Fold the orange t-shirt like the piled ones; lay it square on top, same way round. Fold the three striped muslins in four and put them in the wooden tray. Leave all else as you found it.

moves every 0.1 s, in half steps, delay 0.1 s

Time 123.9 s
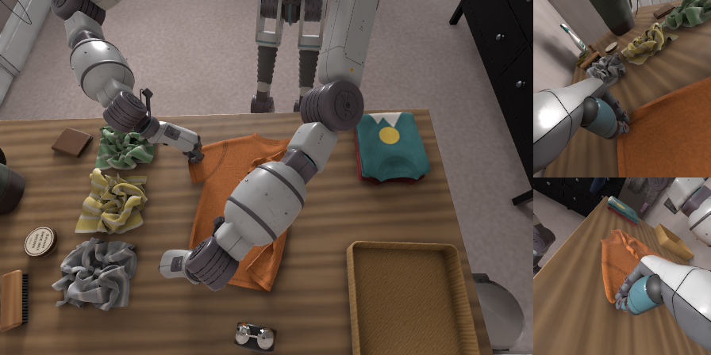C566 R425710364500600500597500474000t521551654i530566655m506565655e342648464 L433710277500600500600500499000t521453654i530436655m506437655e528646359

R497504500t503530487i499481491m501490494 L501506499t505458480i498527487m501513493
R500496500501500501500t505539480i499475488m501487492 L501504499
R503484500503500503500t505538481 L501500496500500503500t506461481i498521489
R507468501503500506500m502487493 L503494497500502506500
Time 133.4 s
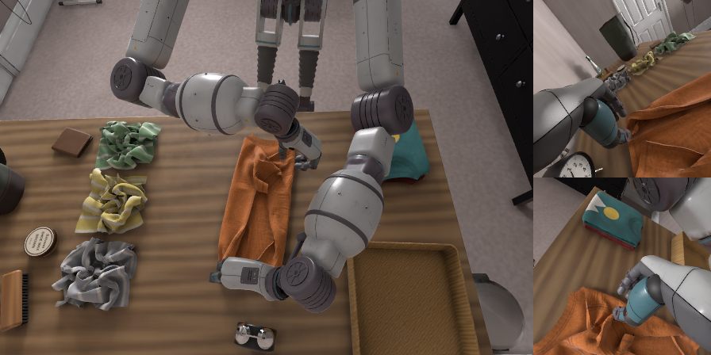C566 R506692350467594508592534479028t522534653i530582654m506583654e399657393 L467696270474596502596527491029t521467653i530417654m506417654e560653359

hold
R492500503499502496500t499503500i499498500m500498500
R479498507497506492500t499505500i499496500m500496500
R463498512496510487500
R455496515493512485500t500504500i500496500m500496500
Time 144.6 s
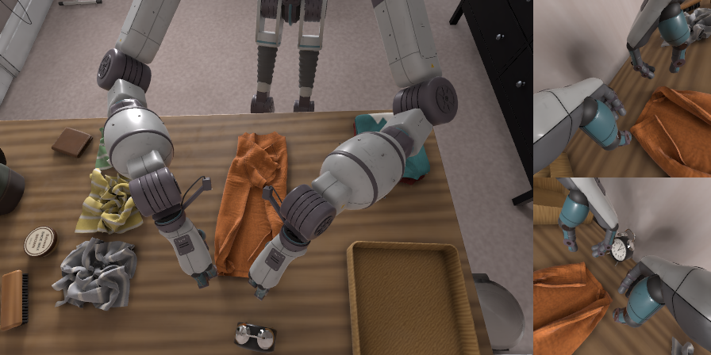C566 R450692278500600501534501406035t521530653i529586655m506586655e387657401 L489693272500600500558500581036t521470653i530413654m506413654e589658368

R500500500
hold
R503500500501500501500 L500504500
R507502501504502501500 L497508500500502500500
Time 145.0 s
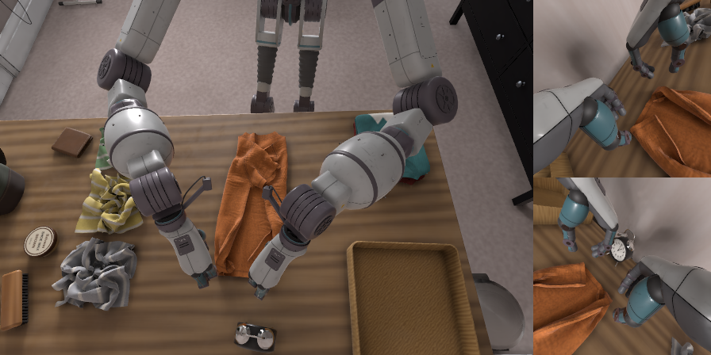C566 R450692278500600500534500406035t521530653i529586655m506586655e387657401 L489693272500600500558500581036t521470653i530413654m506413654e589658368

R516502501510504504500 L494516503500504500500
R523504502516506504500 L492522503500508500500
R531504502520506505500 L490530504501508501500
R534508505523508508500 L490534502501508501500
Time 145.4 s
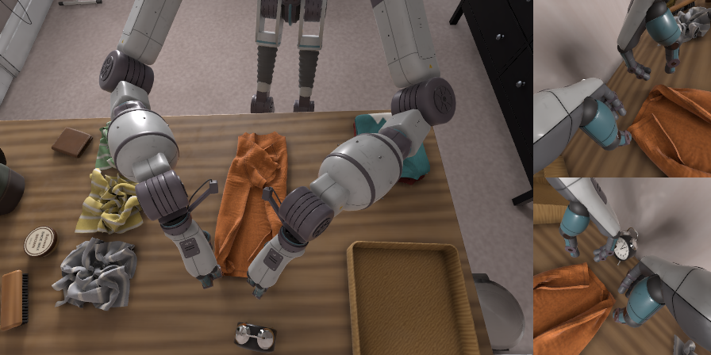C566 R453692279498600508531508405035t521530653i529586655m506586655e390656398 L488696273500600500561500579036t521470653i530413654m506413654e589658368

R535512504523508508500 L492538503500506500500
R530518504518506507500 L493538502500506500500
R520528503514504505500 L494536503
R510530501 L496532501
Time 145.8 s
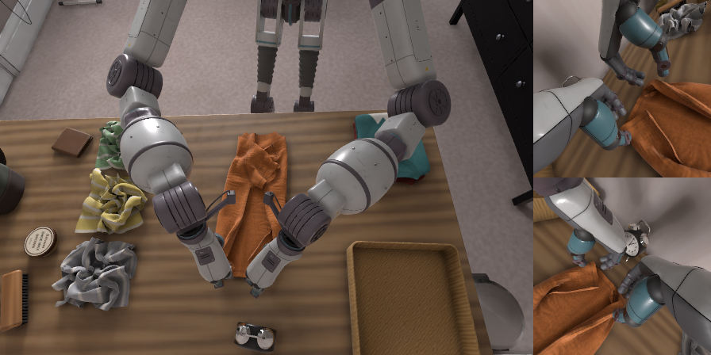C566 R459696280494597522526523406035t521530653i529586655m506586655e398653392 L486704273500600501564499577036t521470653i530413654m506413654e587661369

R500526500 L497528500e500506503
R499522501500500500500 L499522501e501504501
R500514500 L500514500e501502501
hold
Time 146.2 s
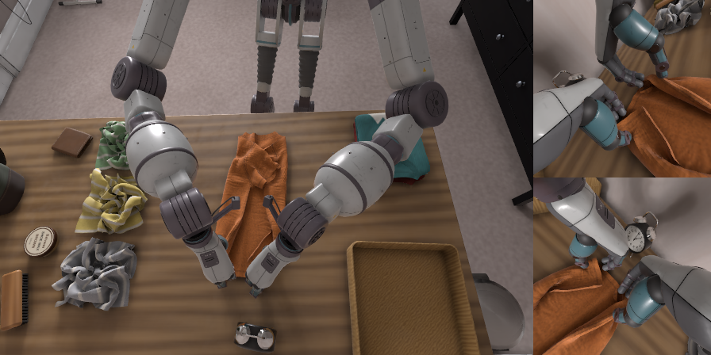C566 R459701281493597525525525407035t521530653i529586655m506586655e401655391 L486709273500600501564499576036t521470653i530413654m506413654e586663370

hold
hold
hold
R496504501 Lt501500500
R494508500
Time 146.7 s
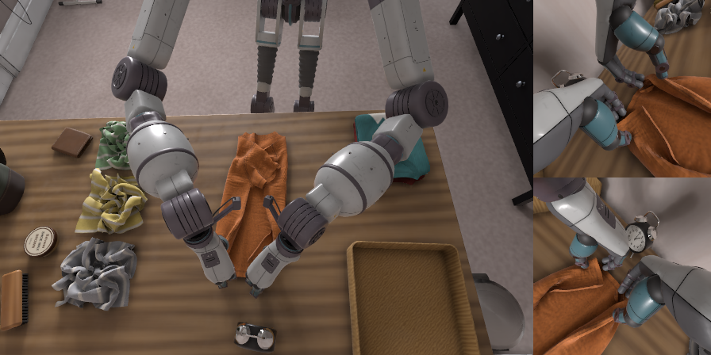C566 R460701281493597524525525407035t521530653i529586655m506586655e401655391 L486709273500600501564499576037t521470653i530413654m506413654e586663370

R492512503
R490516502
R486518503503502500500
R483518503
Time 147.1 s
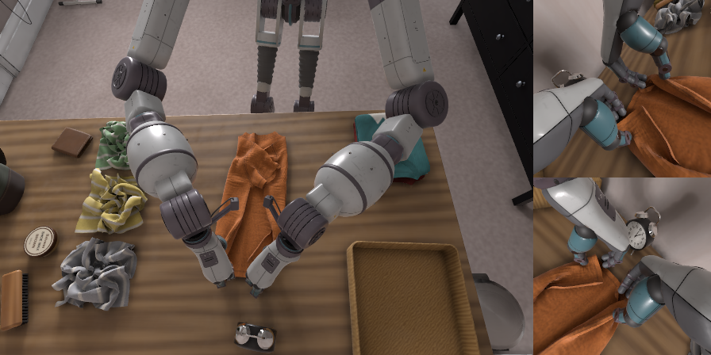C566 R458704281493597524525525407035t521530653i529586655m506586655e400656392 L486709273500600501564499576036t521470653i530413654m506413654e586663370

R479514502
R475510503
R473504502
R475502503e480494509
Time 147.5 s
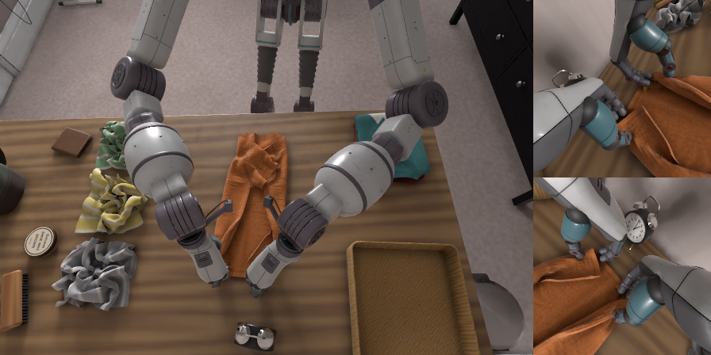C566 R454706282494596526524527407035t521530653i529586655m506586655e399657393 L486709273500600501564499576036t521470653i530413654m506413654e586663370

R475500503
R475498503499500499500
R480492503496500499500
R486484503494500500500
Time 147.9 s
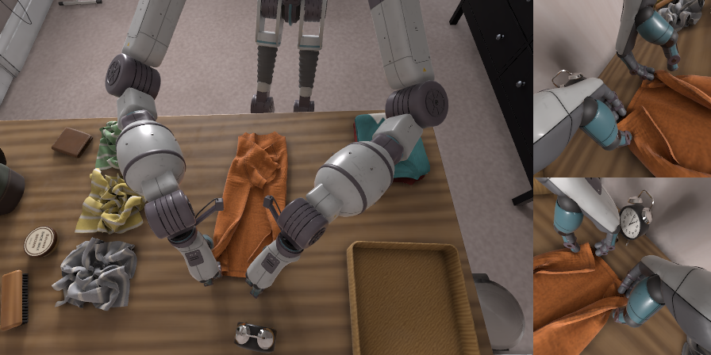C566 R449706282494597525524526406035t521530653i529586655m506586655e395656395 L486709273500600501564499576036t521470653i530413654m506413654e586663370

R492476500493500499500
R493476502494500497500
R496476501494500497500
R499478501493500499500
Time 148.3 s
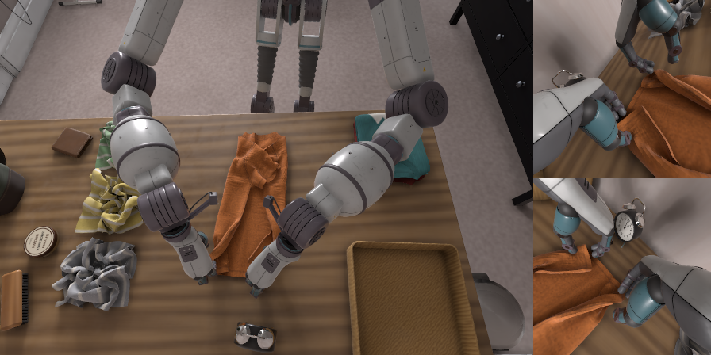C566 R447702282495598520525521405035t521530653i529586655m506586655e392656397 L486709273500600501564499576036t521470653i530413654m506413654e586663370

R497484500
R497490500496500499500
hold
R500500500
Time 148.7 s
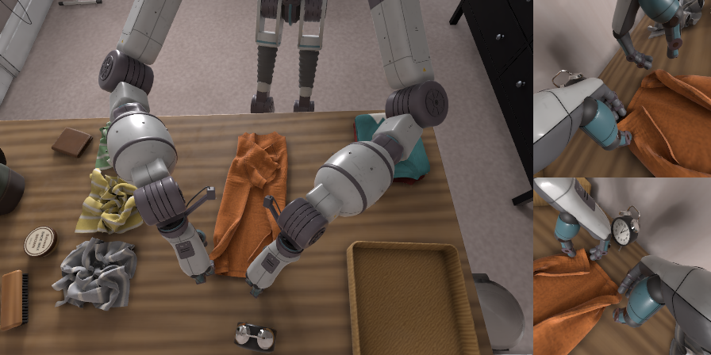C566 R446698282496599517525517405035t521530653i529586655m506586655e390656398 L486709273500600501564499576036t521470653i530413654m506413654e586663370

hold
hold
R506502497497500500500
R510504493493500499500
R515510490489498497500 Lt500499500
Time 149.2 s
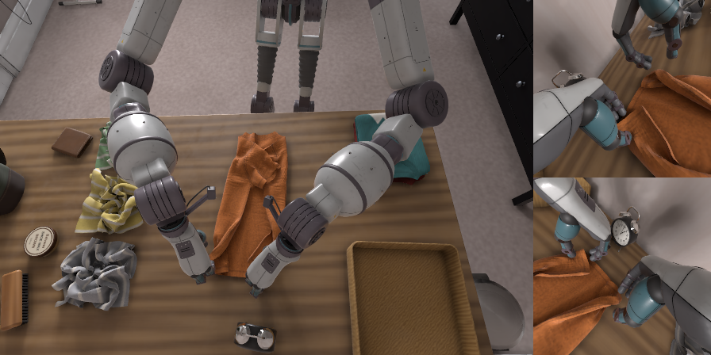C566 R447699282496599515525516404035t521530653i529586655m506586655e390656399 L486709273500600501564499576036t521470653i530413654m506413654e586663370

R517514486484498496500
R520520486483500495500
R520526486483500495500
R515532490487500496500
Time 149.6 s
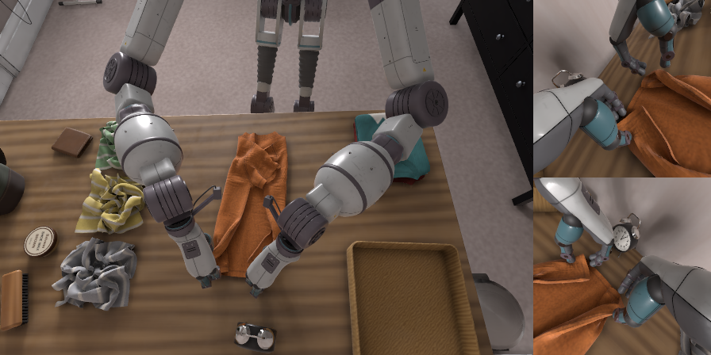C566 R451702279499600505525506403035t521530653i529586655m506586655e390660401 L486709273500600501564499576036t521470653i530413654m506413654e586663370

R508530494
R503526497497500500500
R501520499
Lt500500501
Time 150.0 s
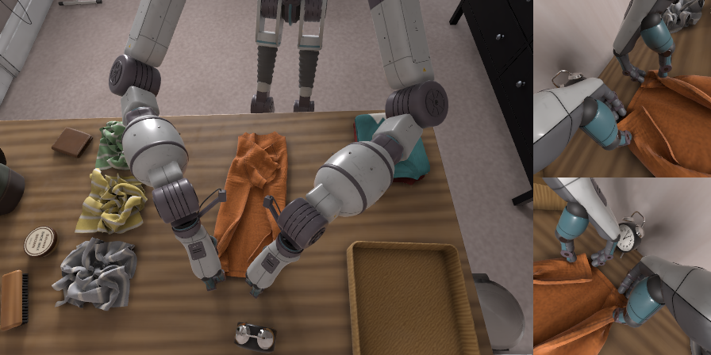C566 R452707277500600501526501403035t521530653i529586655m506586655e391664403 L486709273500600501564499576036t521470653i530413654m506413654e586663370

R500504500
hold
Lt500500499
hold
R500502500 L500504500
R500504500
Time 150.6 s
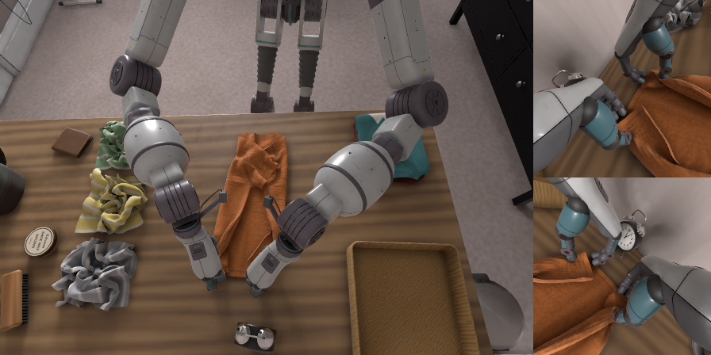C566 R452708277500600501526501403035t521530653i529586655m506586655e392664403 L486709273500600501564499576036t521470653i530413654m506413654e586663370

R500506500 L500506500
R500508500
R500508500 L500506500t500496500i500502500m500501500
R501508499 Lt501492499i500504500m500502500
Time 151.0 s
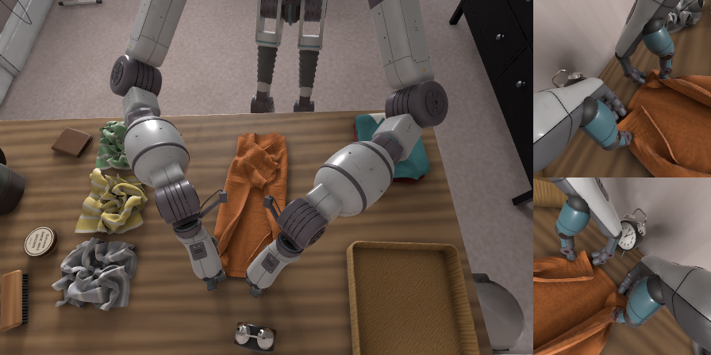C566 R452709278500600501526501403035t521530653i529586655m506586655e392664403 L486710273500600501564499576036t521470653i530413654m506413654e586663370

R501508499 L500508500t501490498i500506499m500503499
Rt500499500 Lt501494499i500504499
Ri501500500 Lt500498500m500502500
Lt500502501i500499501m500500501
hold
Ri500501500
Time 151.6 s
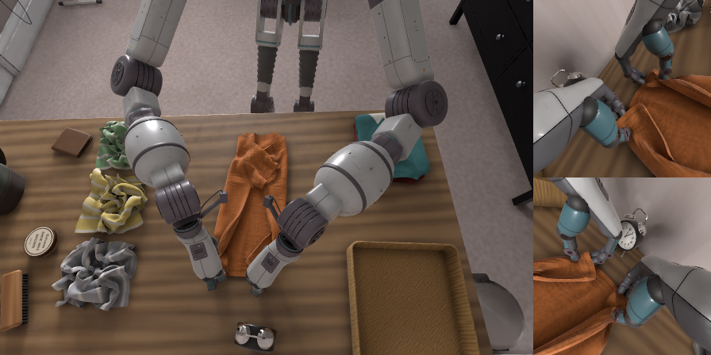C566 R452709277500600501526501403036t521530653i530586655m506586655e392665403 L486710273500600501564500576025t522463652i529419654m506416654e586663370

Lm500501500
Rt500502500i500498500m500498500 Lt500499500i500501500m500502500
R500506500t500505500i500495500m500495500 Lt501488497i500508498m500506498
R499508501m500495500 Lt502476492i500516495m500509497
Rt500505500i500495500m500495500 L501508499t503469488i500520493m500511496
Rt500505500i500495500m500495500 Li500515494m500509497
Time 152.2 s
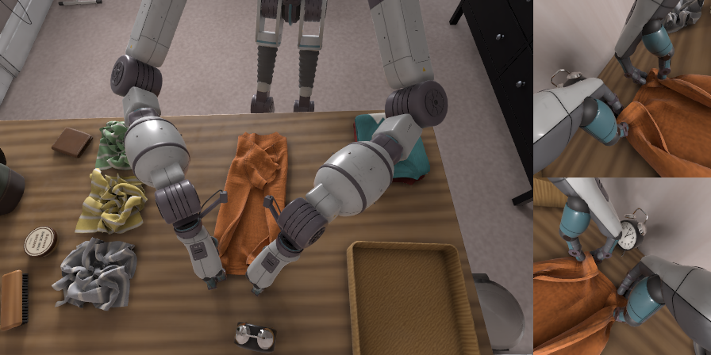C566 R452709278500600501526501403028t521533653i530582655m506581655e392665403 L486710274500600501564500576002t523449648i530428652m506424652e586663370

Rt500505500i500495500m500494500 L500504500t502480492i500515495
Rt500506500i500494500m500494500 L500506500i499516494m501506498
Rt500506500i500494500m500494500 L501508499t502479491i499518494m501507499
Rt500507500i500494500m500494500 Lt502478490i499519493m501508498
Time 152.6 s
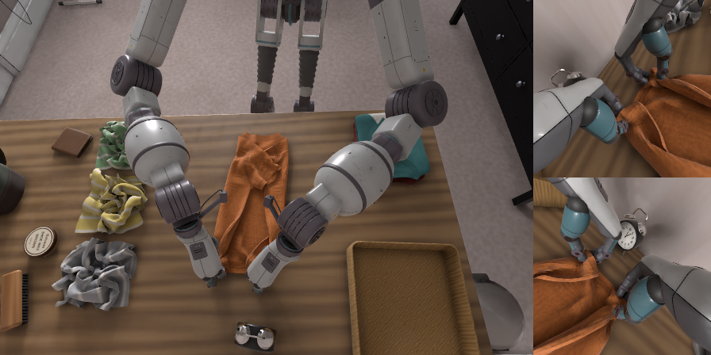C566 R452709278500600501526501403018t521537654i530576655m506574655e392665403 L486710274500600500564500576000t523447649i530427653m506428651e586663371

Rt500508499i500493499m500494499 Lt503477490i500520493
Rt500508499i500493499m500494499 Lt503476489m500507497
Rt500502499i500493499m500494499 Li499520492m500508497
Rm500495500 Lt502475489i499521492
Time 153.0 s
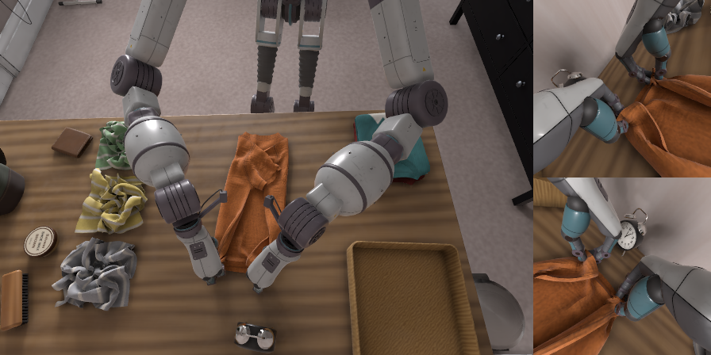C566 R452709278500600501526501403008t521541654i530570655m506568655e392665403 L486710273499600500564500576000t524448650i531428653m506430652e587663371

Ri499494500m500495500
Ri499494500m500495500 Lt503474488i499521491m500507497
R500510500i500493499 L500510500t502473488i498522491m500508498
Rt502516496i500489496m500495498
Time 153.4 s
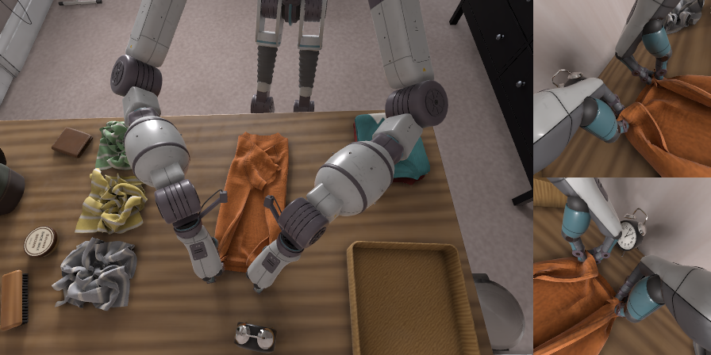C566 R452709278500600501526501403003t521540654i530565656m506562655e392665403 L486710273499600500564500576000t523448650i530428654m506432652e587663371

Rt503531490i499481492m501491495 L501508499m501507497
Rt505541483i498476488m501488493 Lt502471486i497523490m501508496
Rm501489494
R500508500t505540483i497477488
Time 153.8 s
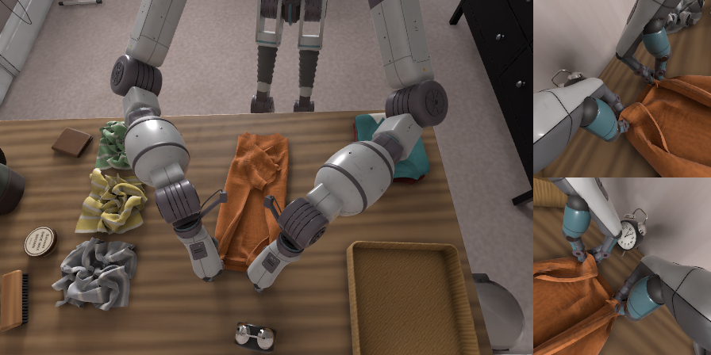C566 R452709278500600501526501403000t521543654i531561654m505558653e392665403 L486710273499600500564500577000t525448651i532429654m506433652e587663371

Ri498475487 L501510501
R499510501t505538483i498474487
hold
L503508500
hold
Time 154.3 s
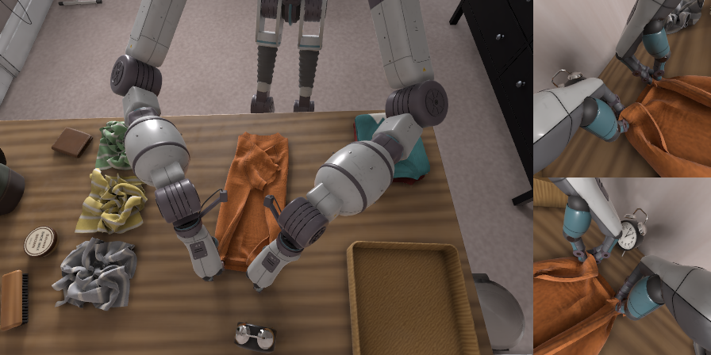C566 R452709278500600500526501403000t521545653i530563655m504557653e392665404 L486710274499600500564500576000t524448651i531429654m506433652e587663371

R499508501 L503510503
R499510501500500500500
R497510503
L503508500
hold
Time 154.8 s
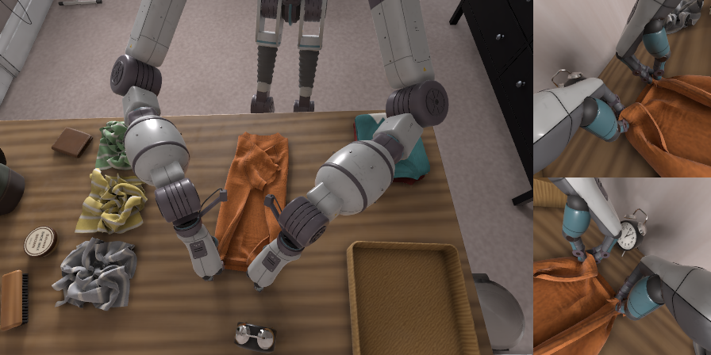C566 R452709278500600500526500403000t521545653i530564655m504557653e391665404 L486710274499600500564500577000t524448651i531428654m506433652e587663371

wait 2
R499500501 L501500501
R500492503500500500500 L501490504499500499500
R499476504499500499500 L501474504497500500500
R500464508496500499500 L502460507
